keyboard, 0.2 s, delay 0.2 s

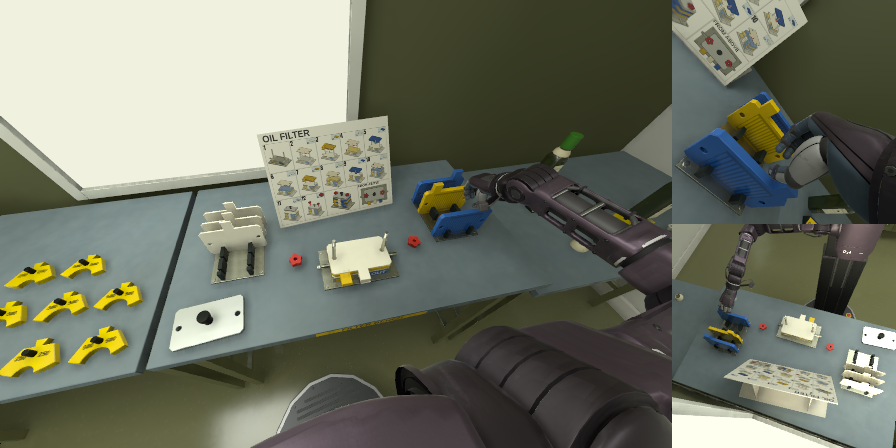R 385 445 460, 21 96 17, -20 -13 97, 16, tips 13 25 104, 18 54 105, 4 53 105, -10 54 102, -23 56 92. Base. Head -20 50. Camera 601, 0 77 64, 100 0 0

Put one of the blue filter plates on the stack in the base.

> f9 k1 z6 thumb 0 -5 0 index 0 5 0 middle 0 6 0 ring 0 6 0 little 0 5 0
